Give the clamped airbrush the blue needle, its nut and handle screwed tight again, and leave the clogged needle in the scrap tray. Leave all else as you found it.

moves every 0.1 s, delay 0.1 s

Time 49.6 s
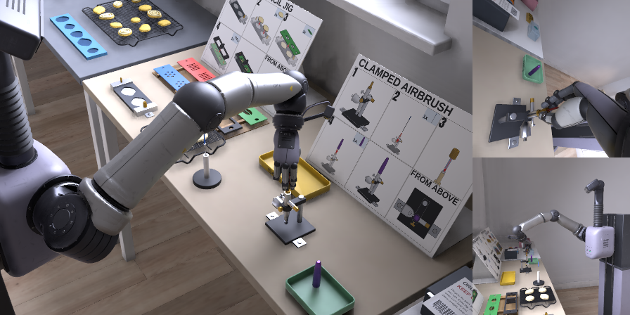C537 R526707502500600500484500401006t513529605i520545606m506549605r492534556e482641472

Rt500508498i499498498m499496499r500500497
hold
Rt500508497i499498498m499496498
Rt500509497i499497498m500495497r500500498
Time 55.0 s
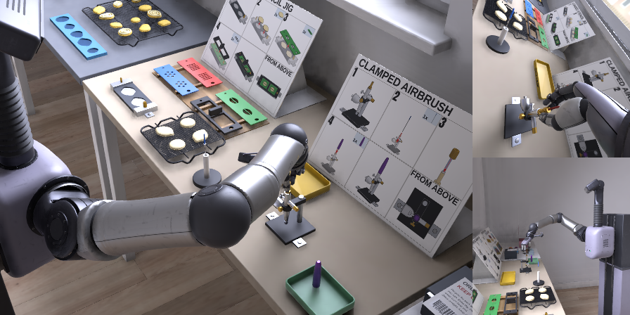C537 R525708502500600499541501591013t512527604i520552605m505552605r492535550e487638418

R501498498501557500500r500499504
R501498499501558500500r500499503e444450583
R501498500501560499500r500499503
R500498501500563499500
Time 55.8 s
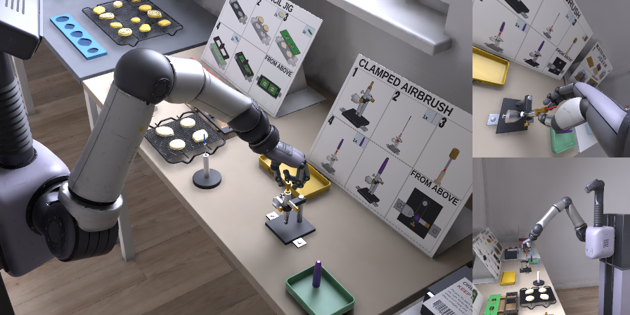C537 R526707501500600500596500471015t512525604i520553605m505553605r492534556e462620464

R498500502500565500500
R498500501500565501500
R499500500500564501500e523535527
R499500500500563501500t500501500m500498500
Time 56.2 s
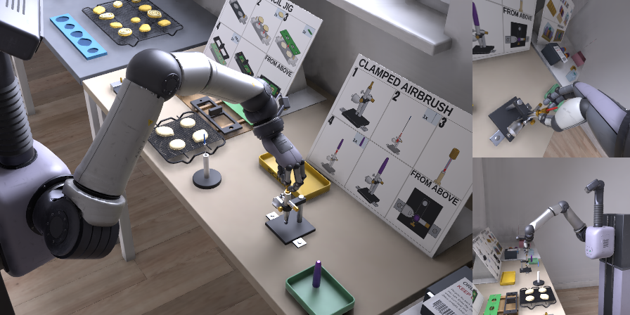C537 R526707502500600501547501412015t512525604i520553605m505553605r492534556e467630476

R499500500499553500500t500503500i499497500m500495500
R499499500499539500500
R498499500499523500500t500503501i500497501m500495500
Rt500503501i500497501m500495500
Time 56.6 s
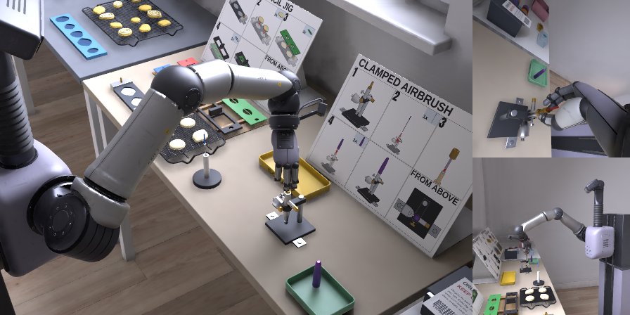C537 R526708502500600500490500401010t513528604i520550605m505549605r492534556e474639480

Rt500504501i500496501m500500499
R499499500t500505500i500494500m500501500
Rt500501499i500493499
Rt500506498i499497498m500496499r500500499
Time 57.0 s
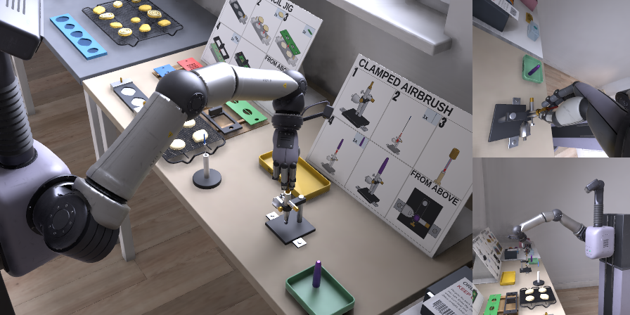C537 R526707502500600500484500401005t513530605i520546606m505549605r492534556e474640480

R499499499500494500500t501510496i499497498m500493498r500500497
R499499500500479500500t501508498i499499499m500495499e492487495
R498498500500462500500m500497499
R498498500500447500500r500500498
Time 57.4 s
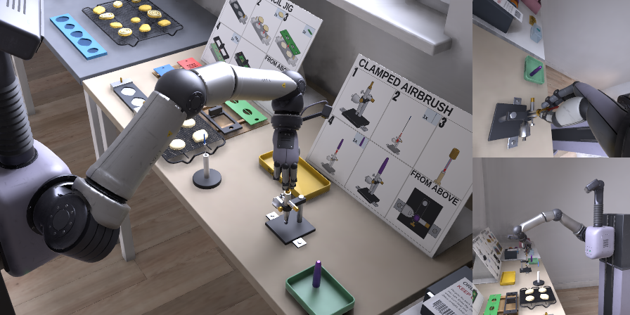C537 R526708502500600500498500400003t513531605i520546605m506547606r492534553e472636479

R498498500500437499500t501508497m499497498r500500498e474463479
R498499500500432499500t500509497i499496498m499496498r500500498
R499499499500431500500t500510497r500500498
R498498499500430500500r500500498e488470459
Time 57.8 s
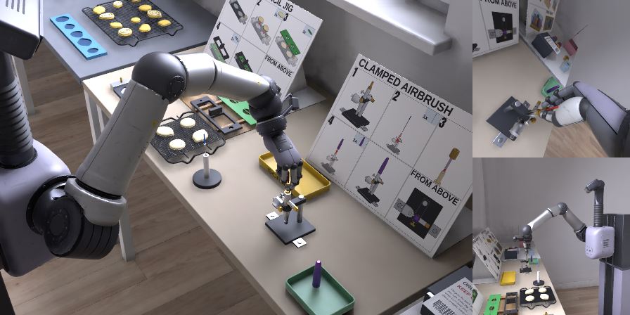C537 R526708502500600500566500425002t513531605i520546605m505547605r492534551e463624471

R498498499500430500500t500509497i499497499r500500498
R498499499500430500500m500498499r500501498e505482448
R498499499500431500500
R498499499500432500500
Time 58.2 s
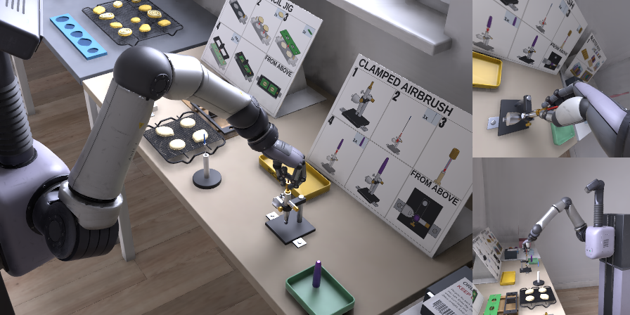C537 R525707502500600499600500498002t513531605i520546605m505546605r492535548e464617454

R499499499501435500500e545520417
R500499499501439500500t499508497i499495498m500496498r500501499
R500499500501443500500
R500499500500445500500t499506498i499496499e553578427
